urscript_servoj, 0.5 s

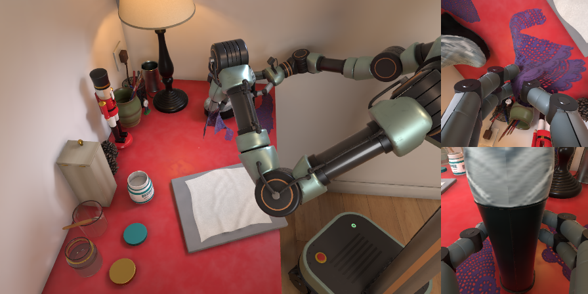R joints 43 -13 32 70 -58 -8, 667 108 90, 30 91 -29, 95 -31 0, 53, tips 0 -35 145, 12 35 147, -12 34 147. L joints 23 48 113 58 -104 -48, 523 373 253, 36 -14 -92, -31 92 -26, 0, tips 0 5 147, 12 -3 148, -12 -5 148. Torso joints 681. Camera -47 835 889, 52 -43 -74, -64 -77 0
servoj([0.7426, -0.2185, 0.5508, 1.2194, -1.0181, -0.1332]) # right
rq_move(148) # right
set_thumb([0.000, -0.035, 0.145]) # right
set_index([0.012, 0.035, 0.147]) # right
set_middle([-0.012, 0.034, 0.147]) # right
servoj([0.4047, 0.8291, 1.9725, 1.0150, -1.8236, -0.8414]) # left
rq_move(255) # left
set_thumb([0.000, 0.005, 0.147]) # left
set_index([0.012, -0.003, 0.148]) # left
set_middle([-0.012, -0.005, 0.148]) # left
set_torso([0.681])

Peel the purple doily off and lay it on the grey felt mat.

servoj([0.7418, -0.2185, 0.5527, 1.2184, -1.0188, -0.1317]) # right
rq_move(178) # right
set_thumb([0.000, -0.010, 0.138]) # right
set_index([0.012, 0.015, 0.143]) # right
set_middle([-0.012, 0.015, 0.143]) # right
servoj([0.1796, 1.0950, 2.0000, 1.0634, -1.6852, -1.2996]) # left
set_thumb([0.000, -0.011, 0.139]) # left
set_index([0.012, 0.010, 0.142]) # left
set_middle([-0.012, 0.008, 0.142]) # left
